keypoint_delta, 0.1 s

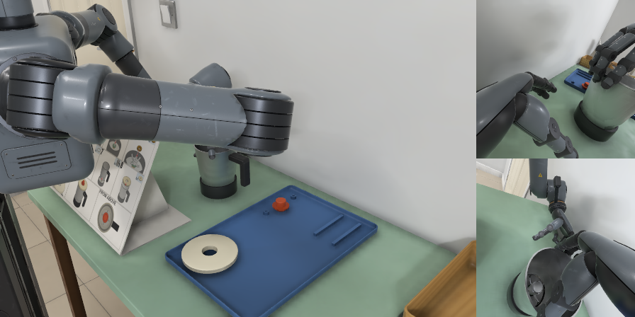R -81 482 1031, 1 100 -1, 2 1 100, 96, tips 16 -25 117, 29 107 123, 6 103 125, -17 97 121. L -82 564 1153, 1 55 -84, -100 8 4, 96, tips 17 13 122, 29 -106 123, 6 -107 125, -13 -40 66. Base. Camera 618, -2 45 89, 100 4 0

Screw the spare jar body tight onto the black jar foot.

R499496499500501502500499502t501496498i500498501m500502500r500501500 L500500500t499500500i500500500m500500500r500500500 B500500500
